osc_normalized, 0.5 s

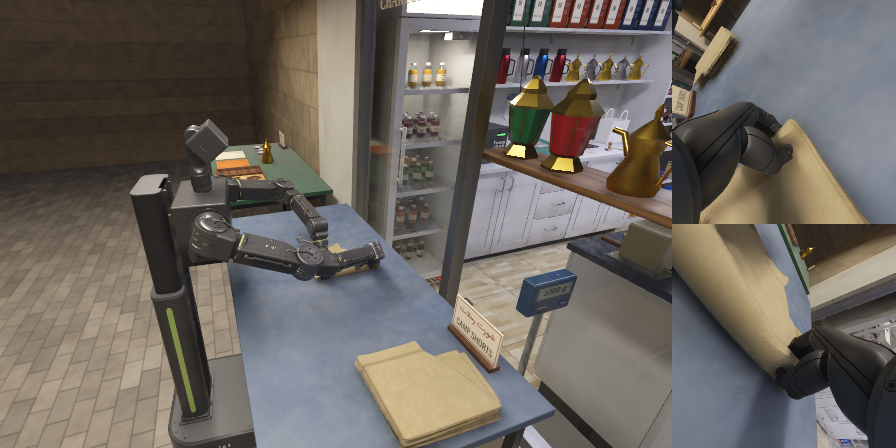R 669 -15 17, 34 19 -92, -7 98 18, 4, tips 14 39 98, 18 56 104, 3 57 103, -11 57 102, -23 58 92. L 455 -20 16, 5 14 -99, -3 99 13, 4, tips 14 -39 99, 16 -55 104, 3 -55 104, -11 -56 102, -23 -58 92. Base. Camera 197 -1225 835, 23 87 -43, 97 -25 0

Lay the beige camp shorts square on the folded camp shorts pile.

[0.001, 0.032, 0.004, -0.007, 0.000, -0.012, 1.00, 0.001, 0.007, 0.005, -0.004, -0.031, -0.013, 0.004, -0.029, -0.007, -0.001, -0.035, -0.001, -0.001, -0.030, 0.000, -0.002, 0.033, 0.003, -0.016, 0.000, 0.000, 1.00, -0.001, -0.008, -0.001, 0.002, 0.017, 0.002, 0.004, 0.020, 0.002, -0.001, 0.024, -0.004, -0.001, 0.021, 0.000, 0.000, 0.000, 0.000]
